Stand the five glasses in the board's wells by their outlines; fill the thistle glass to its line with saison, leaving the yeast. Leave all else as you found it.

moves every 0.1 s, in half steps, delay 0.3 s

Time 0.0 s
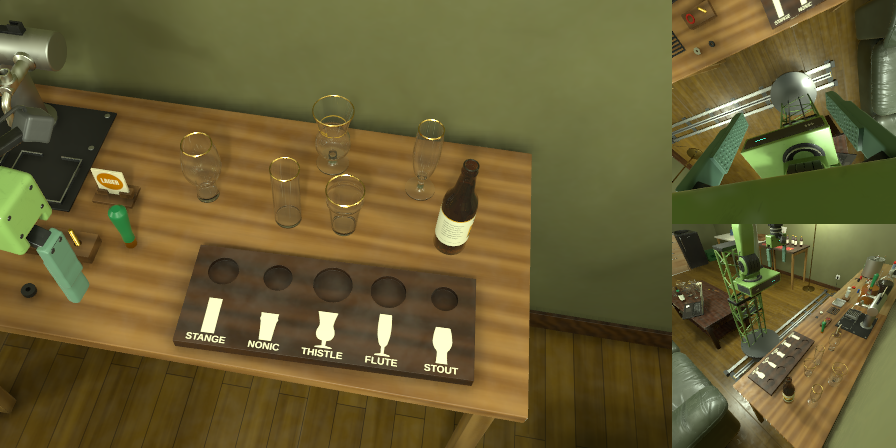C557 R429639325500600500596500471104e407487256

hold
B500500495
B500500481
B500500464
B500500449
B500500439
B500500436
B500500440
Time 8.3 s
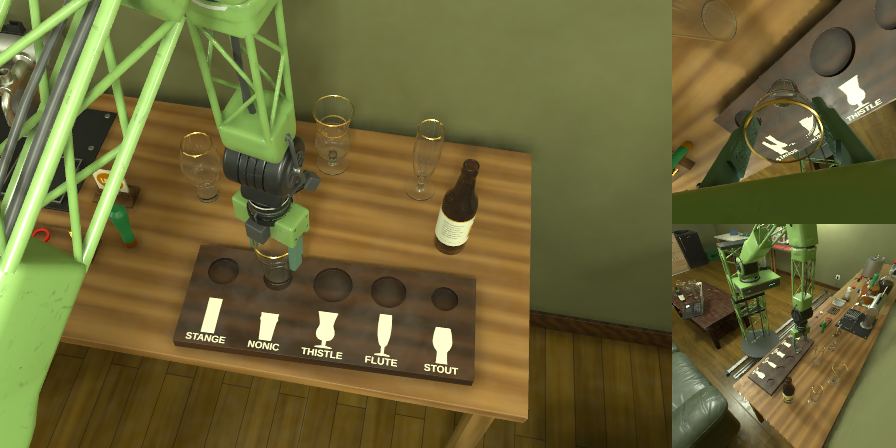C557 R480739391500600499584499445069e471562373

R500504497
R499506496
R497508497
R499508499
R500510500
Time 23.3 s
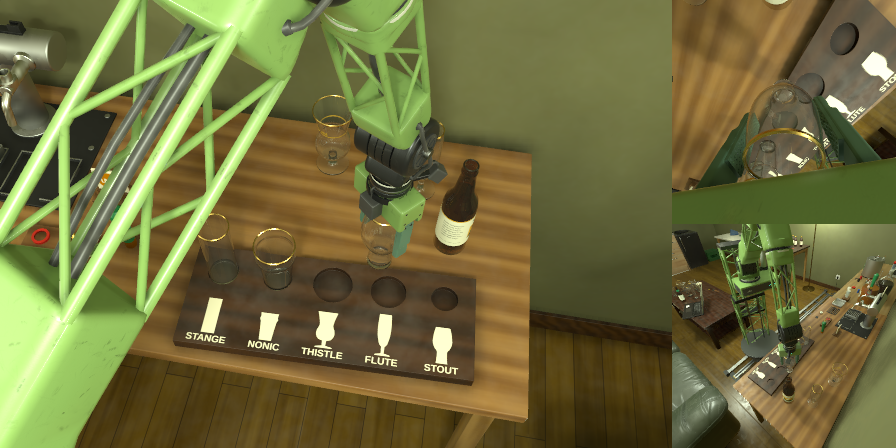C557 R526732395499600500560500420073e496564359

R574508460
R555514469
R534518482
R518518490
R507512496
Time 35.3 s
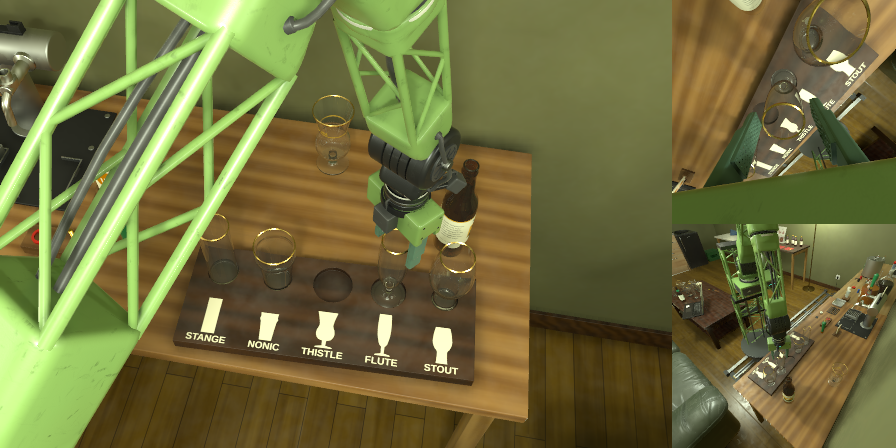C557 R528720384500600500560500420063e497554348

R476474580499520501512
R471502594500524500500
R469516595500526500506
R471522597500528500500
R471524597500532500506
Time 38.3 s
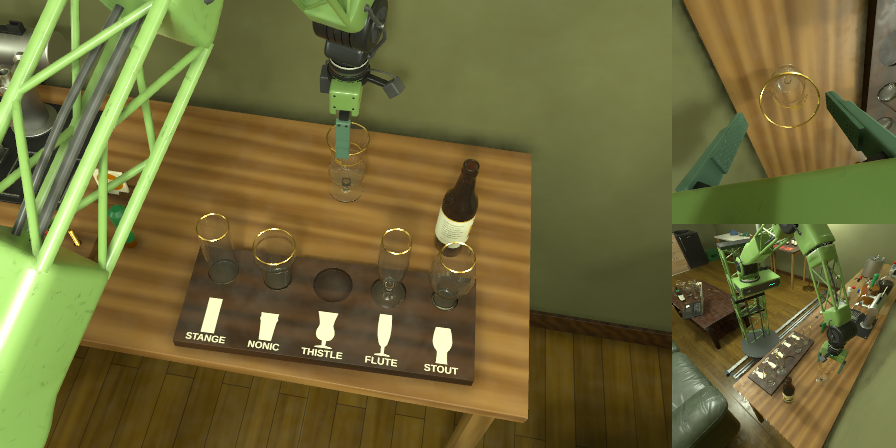C557 R510725446500600500486500401104e475573379

R500526500
hold
R500502500
R500502500500500500479
hold
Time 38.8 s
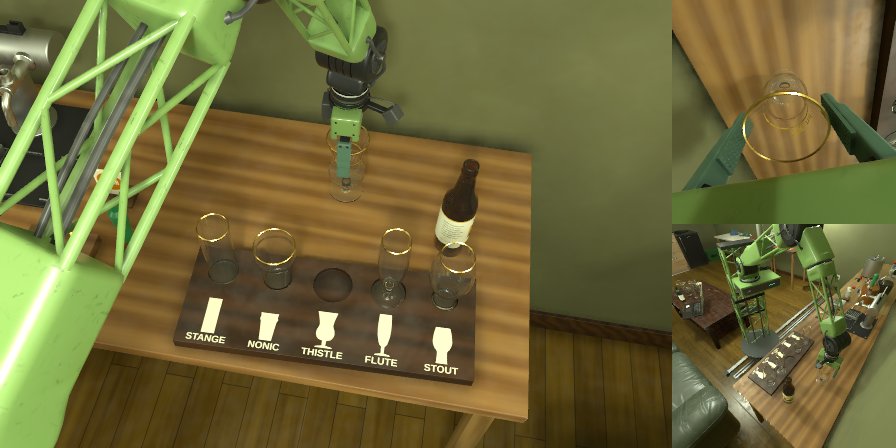C557 R510737445500600499486499401091e478582382

hold
hold
hold
hold
R500486500500500500490
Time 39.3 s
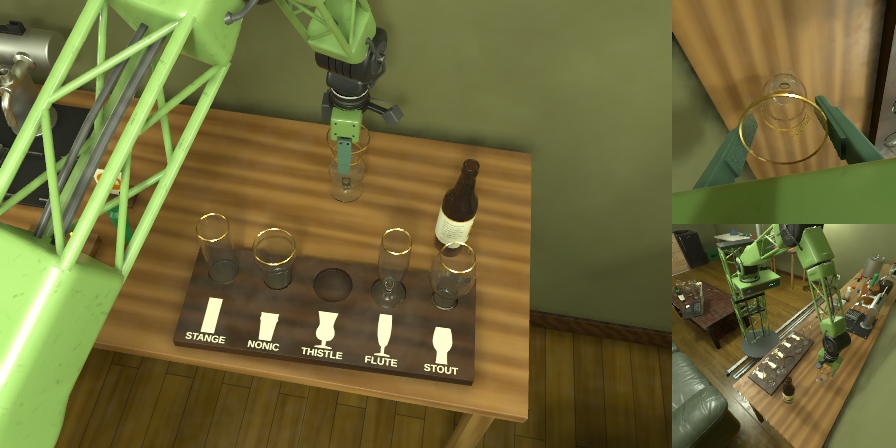C557 R510738445500600499486499401077e478582382

R500470497
R498450484
R496440466
R493450435
R491470411
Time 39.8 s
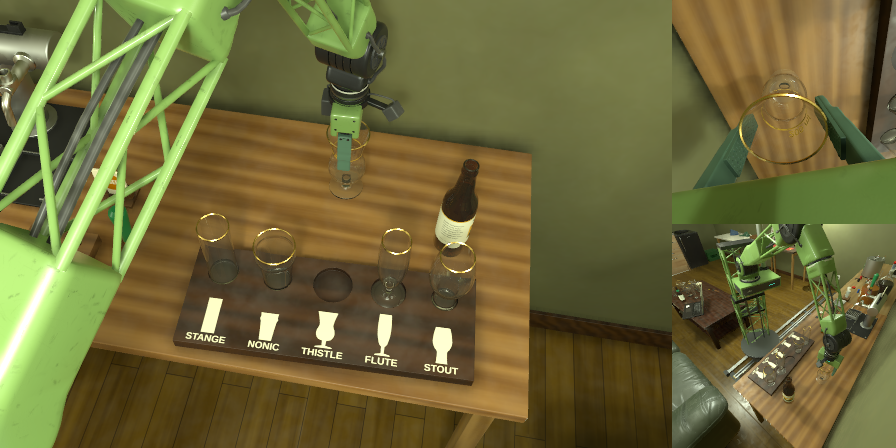C557 R510734444500600499486499401077e478580381

R491488400
R489496398
R488500397
R491500397
R489500396
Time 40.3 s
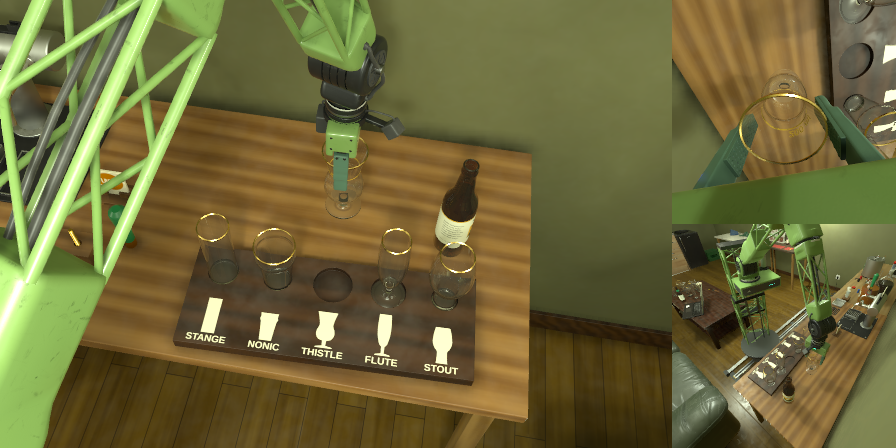C557 R508725423500600500486500401076e478564371

R490500401
R491508414
R493516432
R496520458
R498518479
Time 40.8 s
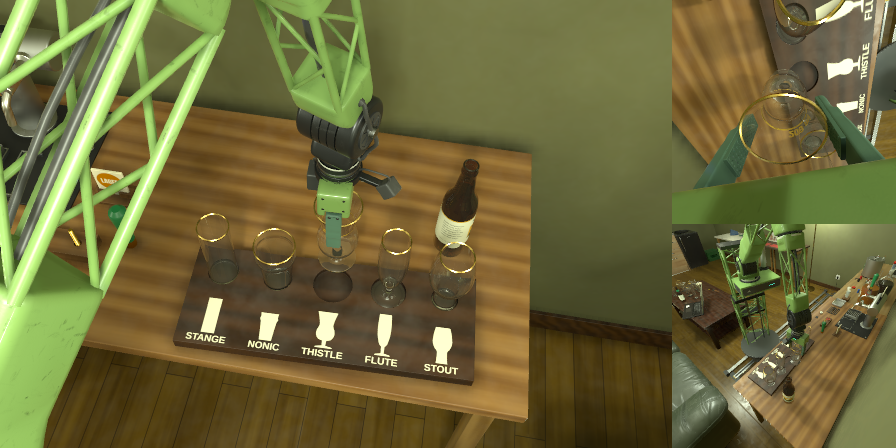C557 R505725396500600500486500401076e482555361

R498512493
R499504499
hold
hold
hold
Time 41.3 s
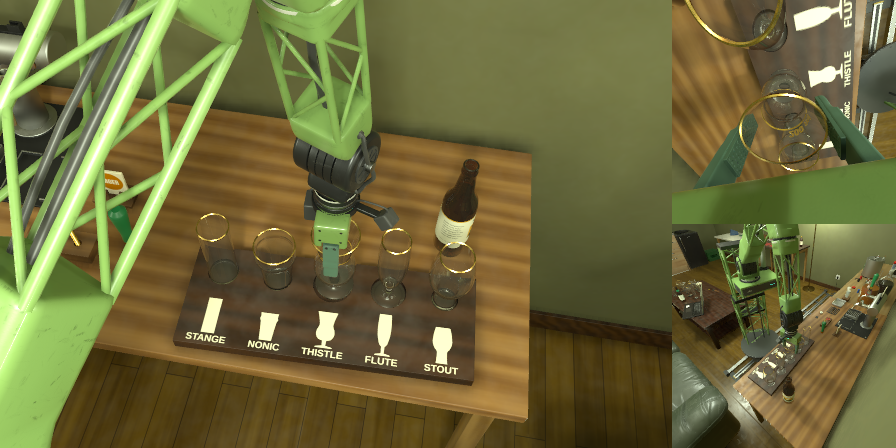C557 R504730387500600499486499401076e485556359

R499504501
R496508501
R496510501
R497508500
R500508500
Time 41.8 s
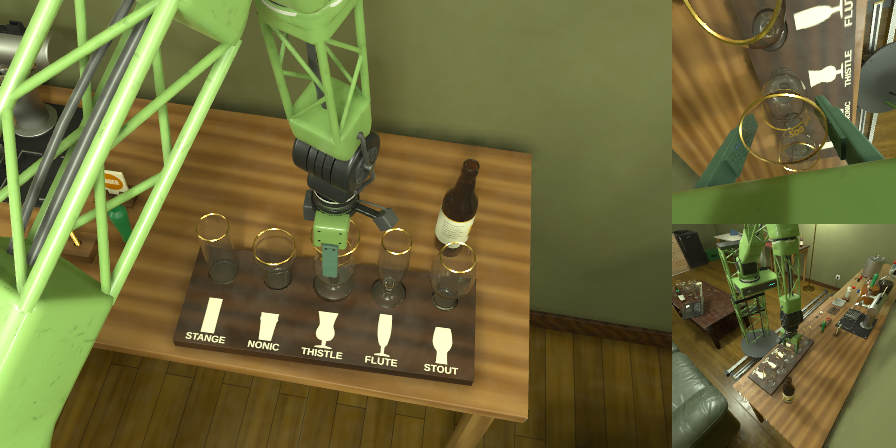C557 R504731388500600500486499401076e485556360

R500508500
R500508500
R500508500
R500506500
hold
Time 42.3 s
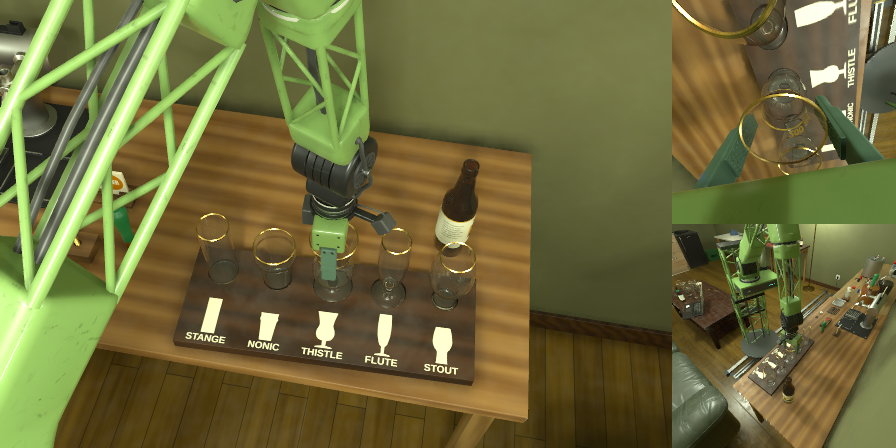C557 R503733388500600500486499401076e486559361

R500498500
hold
hold
hold
hold
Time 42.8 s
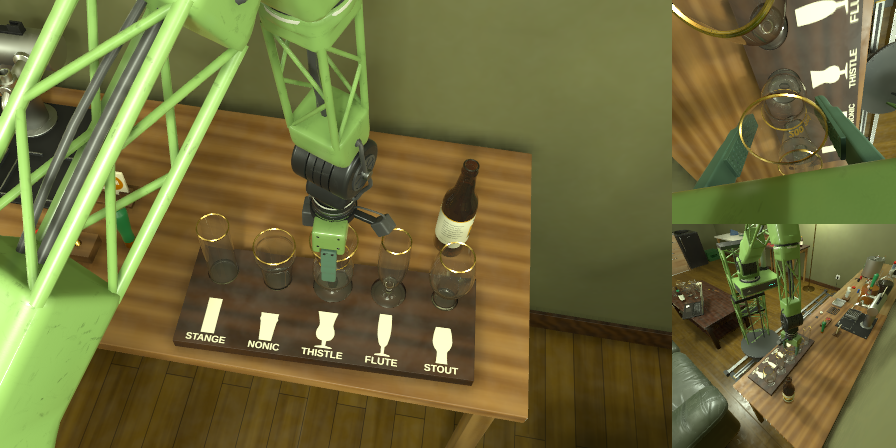C557 R503734388500600500486500401076e486559362

hold
R500500500500500500515
hold
hold
hold
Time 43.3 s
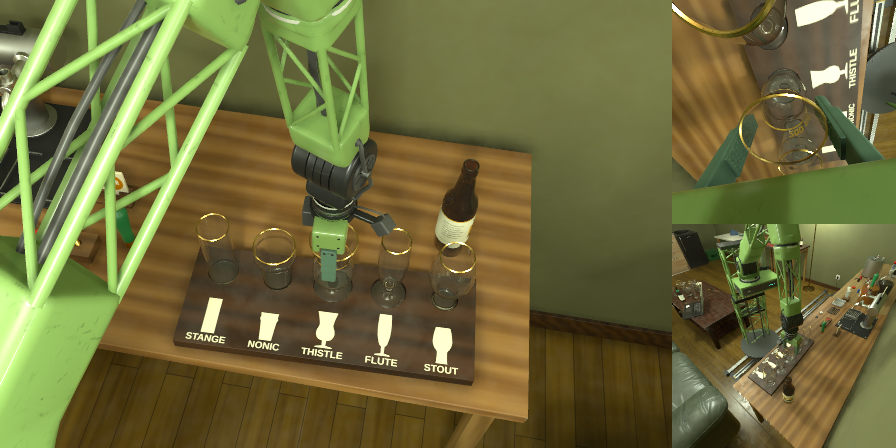C557 R503734388500600500486499401077e486559362

R500492500
R500470500
R500442500501500499500
R500414500
R500398503507500496503
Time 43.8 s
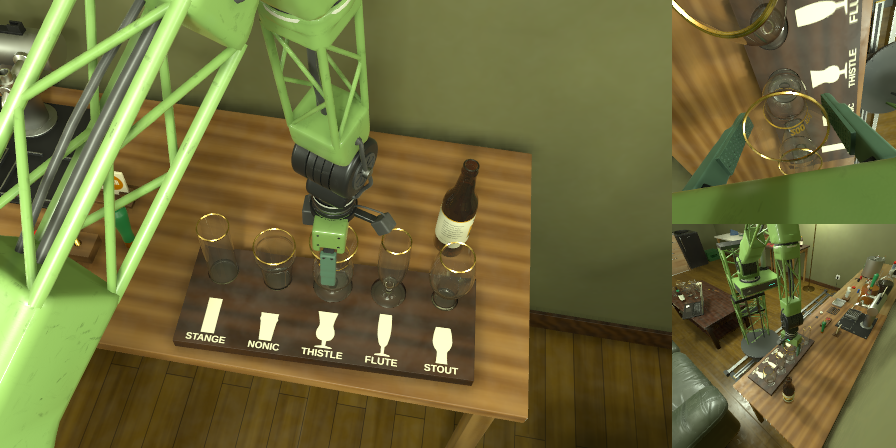C557 R503733388500600499486499401092e486559362

R503392506517500488503
R506398508524498484500
R507420510524498484500
R507438513522498485500
R506444514521498487500
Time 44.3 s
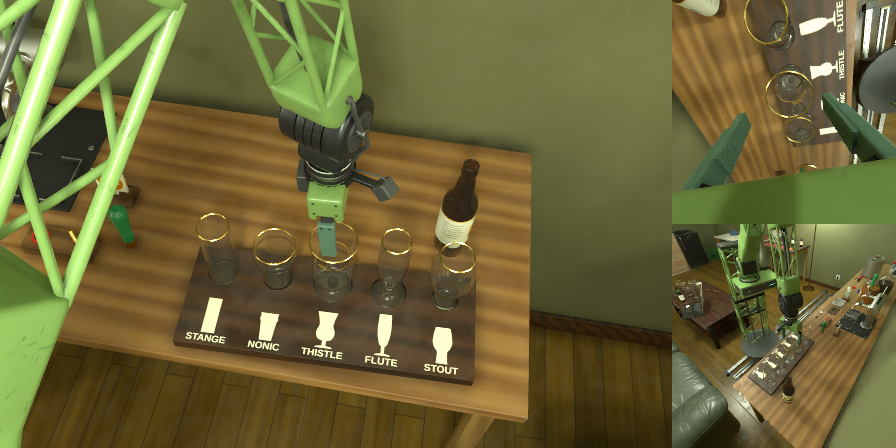C557 R504708389506599509486509401095e477540349

R510446518521498487503
R520454528522498483503
R528460535522500480500
R533480543524502475500
R541518553523506467500
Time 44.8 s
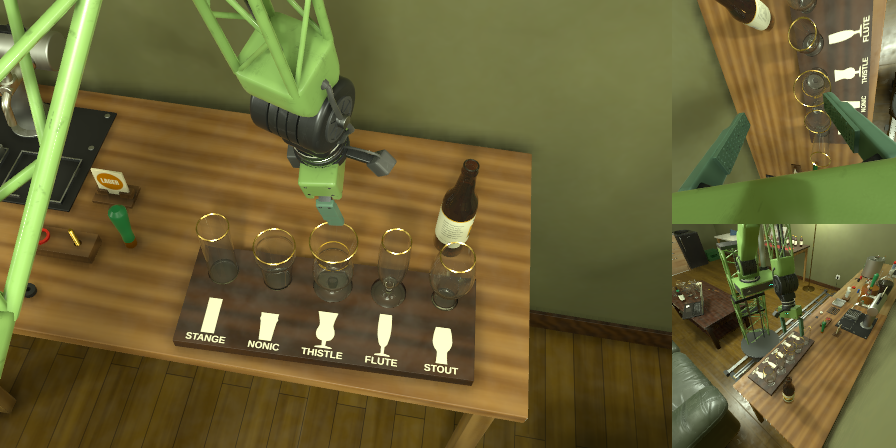C557 R506691393519594529491531405098e469526336

R545550557519512463500
R545560551515514459500
R543556542509516456503
R542556537499520455500
R537552533492522456500
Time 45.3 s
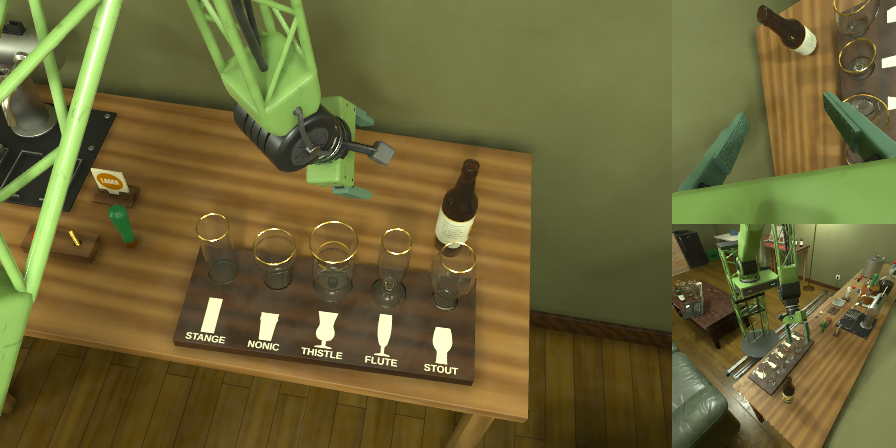C557 R517693406546577544498550414098e469532344

R533548529488522458500
R532546528482522461500
R530548526478522462500
R527546521475524465500
R526548519473524471500
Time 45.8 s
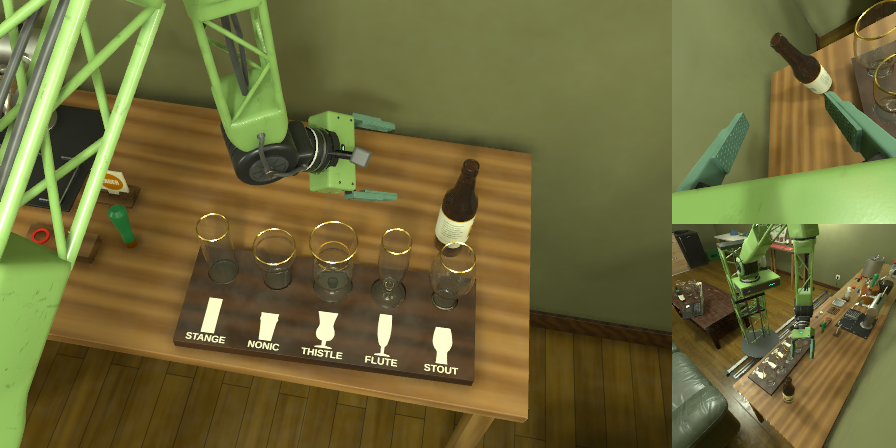C557 R527707415579554530502546411101e467557371

R523550519470526474503
R520552514467526477500
R519560507466528481500
R521566495466528487500
R525566488473524491500
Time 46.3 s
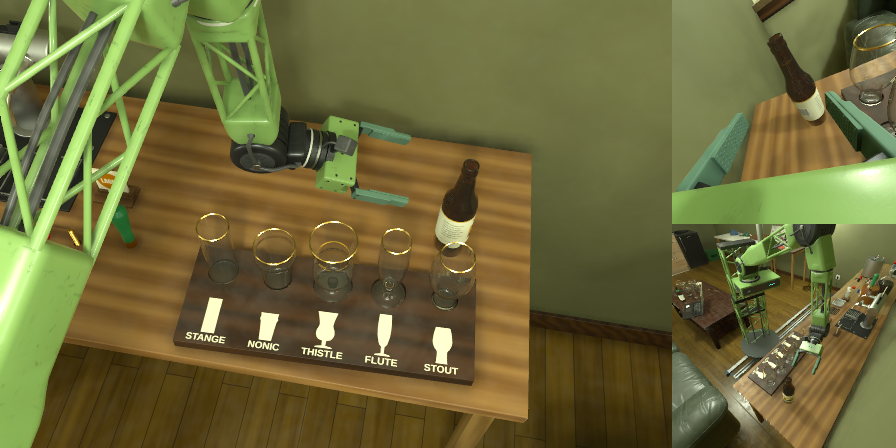C557 R535719420595533498491522403104e464584390

R532552487486514495500
R529532490494504497500
R515514495
hold
hold
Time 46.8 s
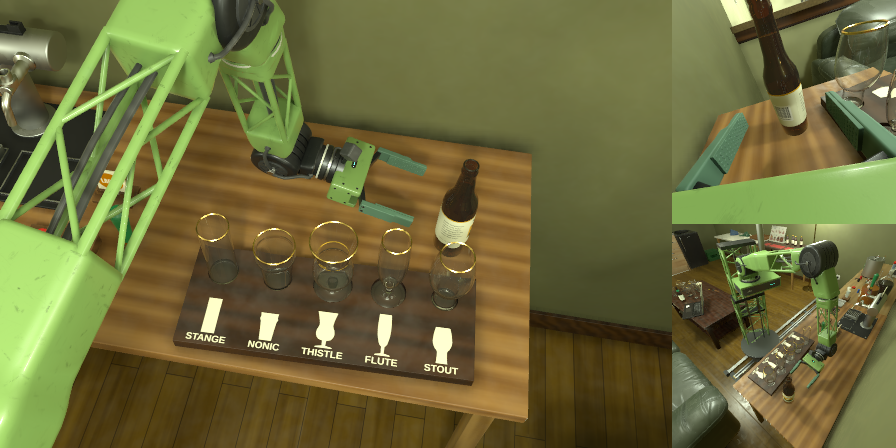C557 R542735418594520473472500404104e467612400

hold
R518504493500500503497
R539508485500500503484
R559512479
R566514480500500500483
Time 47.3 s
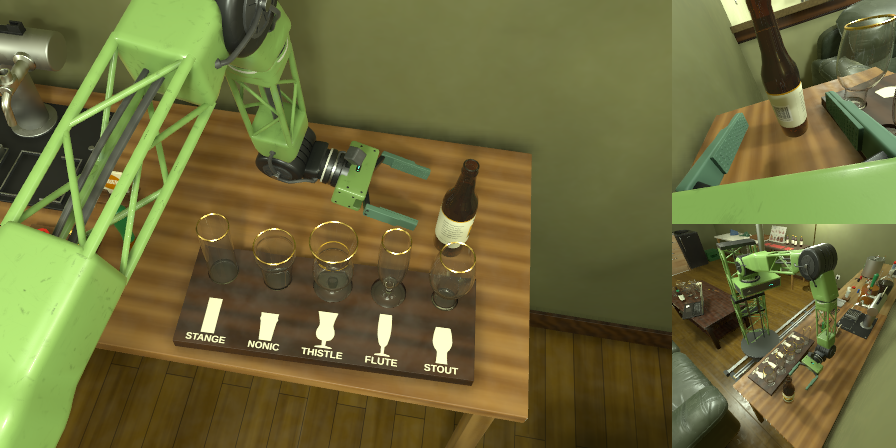C557 R543736418594520473473500404104e469614400

R563514483
R555512486
R538508489
R523504494
R510502498
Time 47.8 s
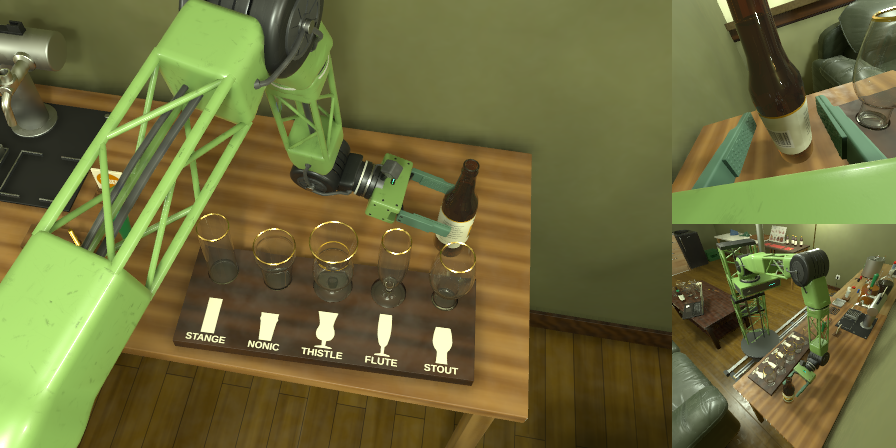C557 R559739413594521473473500404078e481617395

hold
hold
R500498500500500500471
R500500500
hold
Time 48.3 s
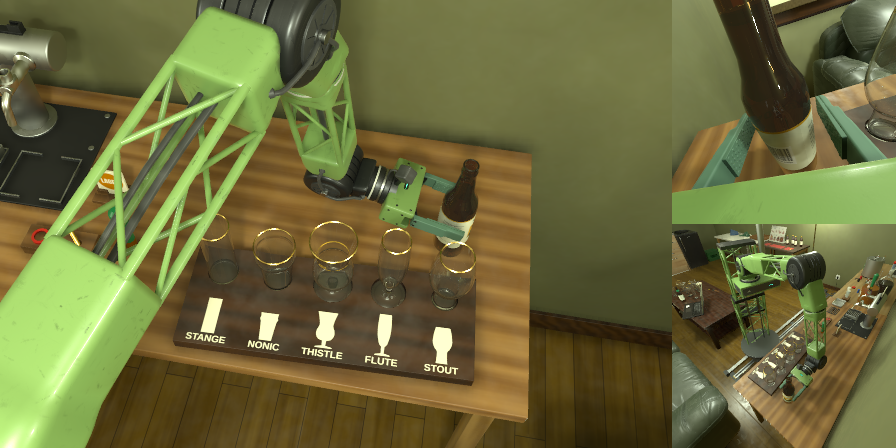C557 R563740412594521473473500404078e485618393

hold
hold
hold
hold
hold
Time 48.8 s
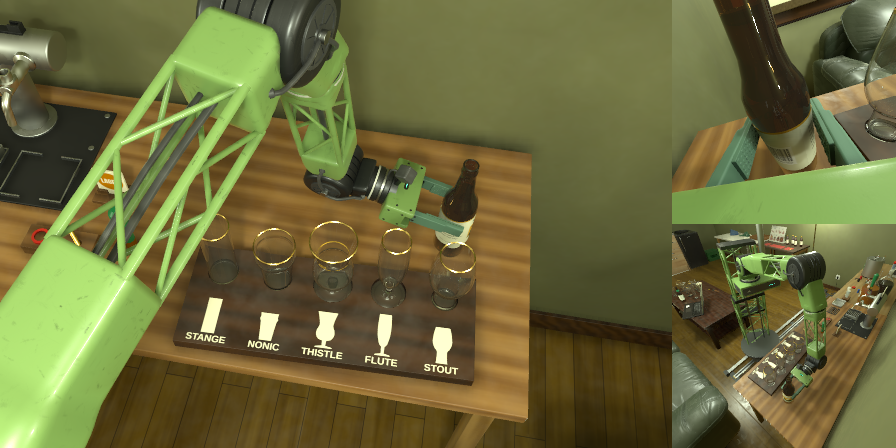C557 R563740412594521473473500404060e485618393

R500488500
R497476500
R487462502504500501500
R472456506510502501500
R454462511517504502500
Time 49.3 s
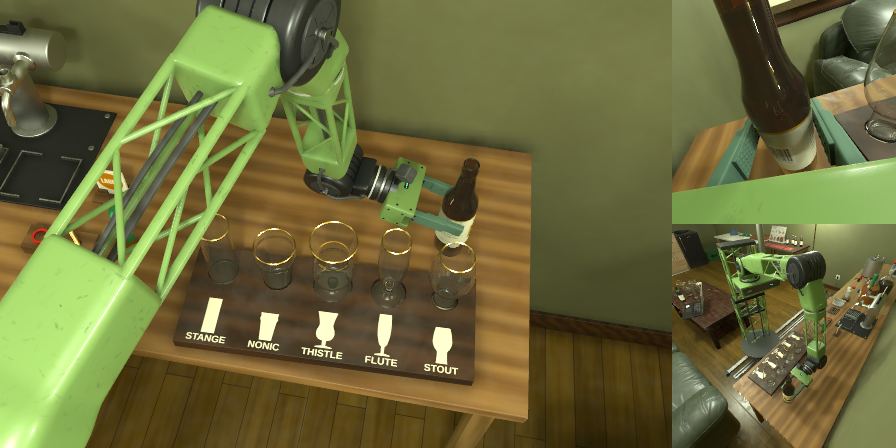C557 R563739412594521473473500404060e485618393

R441474515523506505500
R438484515526506508500
R441490515528508508500
R442496514528508508500
R445498514527508507500
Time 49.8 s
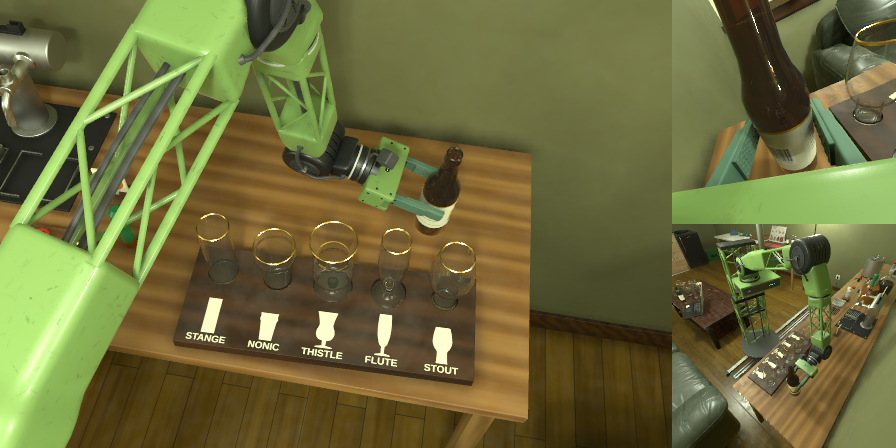C557 R552731415592529474470513406060e478606393

R448496514527508507500
R448498514530506506500
R451498514530506506500
R451496514528506508500
R449498512528508508500
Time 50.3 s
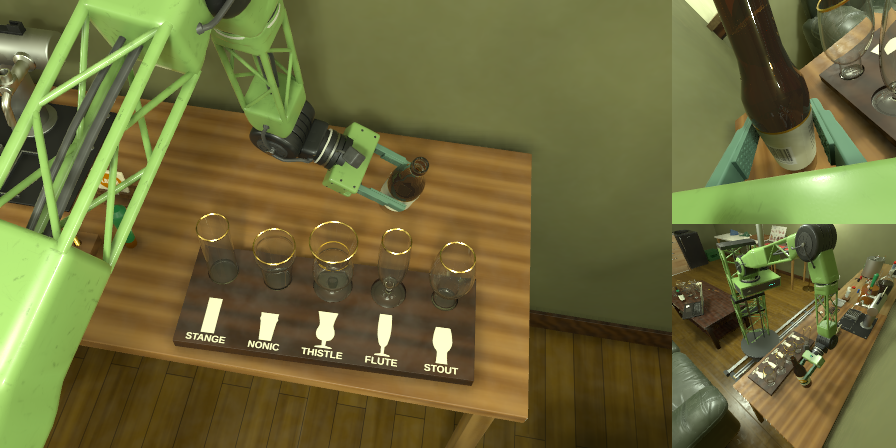C557 R537730419588542477462535414060e467596394

R448496514528508508500
R447496515527506507500
R445498517527506507500
R442498514528506508500
R438496510528506508500
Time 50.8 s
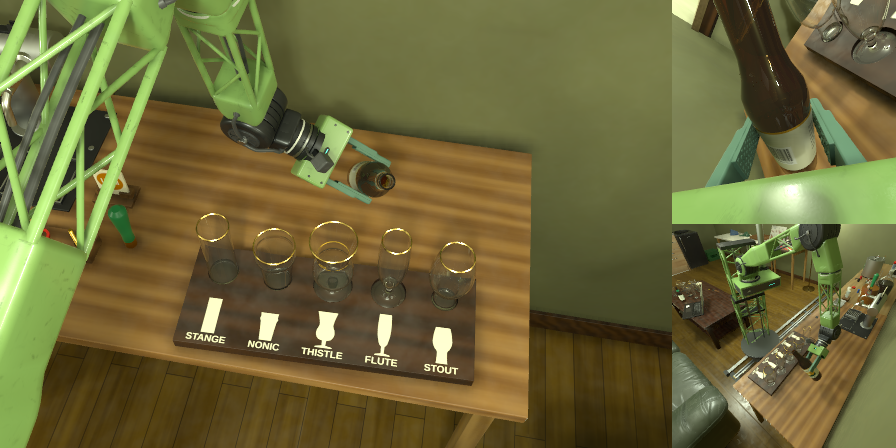C557 R523730422583553485453554430060e459588394

R441498501524506507500
R446504493520506505500
R464506482516504504500
R483506475511504503500
R497504483
